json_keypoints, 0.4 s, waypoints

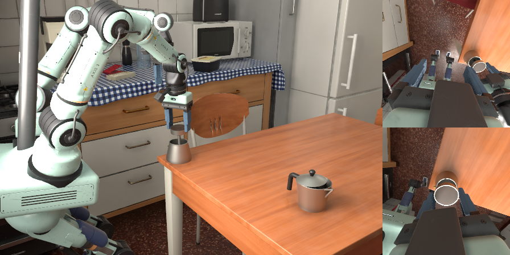R 319 -163 879, 7 5 -100, 50 -87 0, 59. L 363 -3 996, 0 0 -100, 0 -100 0, 94. Camera -313 -1179 1291, 53 78 -33, 83 -56 0
{"right": {"points": [310.3, -168.9, 998.4, 299.8, -129.2, 879.0, 338.8, -197.3, 878.7]}, "left": {"points": [363.3, -2.7, 1115.7, 363.4, -59.9, 995.8, 363.3, 54.1, 995.7]}}

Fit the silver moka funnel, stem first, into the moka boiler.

{"right": {"points": [309.7, -167.9, 973.1, 302.2, -133.0, 853.5, 336.1, -192.7, 853.7]}}
